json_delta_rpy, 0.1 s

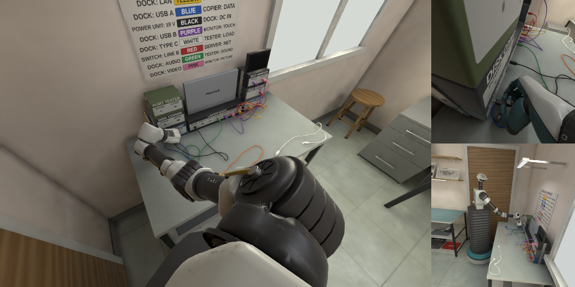R 576 -445 829, 43 -10 -90, -44 -89 -11, 1, tips 16 35 106, 19 57 109, 7 45 62, -10 43 56, -22 42 51. Base. Head -56 48. Camera 40 -68 1496, 36 -55 -75, -83 -56 1

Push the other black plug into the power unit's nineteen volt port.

{"arm": {"position": {"x": 3.8, "y": -1.7, "z": 0.7}, "grip": 0.00, "thumb": {"thumb_x": 1.2, "thumb_y": 0.2, "thumb_z": 1.6}, "index": {"index_x": 1.0, "index_y": 0.1, "index_z": -0.9}}}
